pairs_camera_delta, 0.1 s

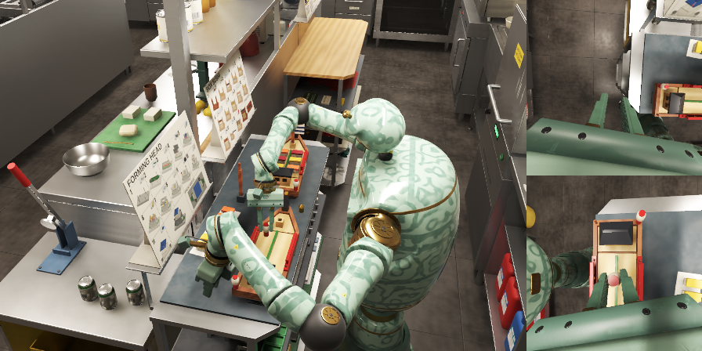R 9 163 1534, 2 97 23, -100 1 4, 22. L -129 275 1201, -21 74 64, 42 -53 74, 24. Base. Camera 2081, -2 -82 -57

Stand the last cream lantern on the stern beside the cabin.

R: position x=+0 y=-1 z=+1 rotation rx=-0.1 ry=+0.0 rz=+0.0 grip=-21 | L: position x=+0 y=-1 z=+0 rotation rx=-0.1 ry=+0.0 rz=+0.0 | base forward=-1 left=+20 turn_left=+0.0
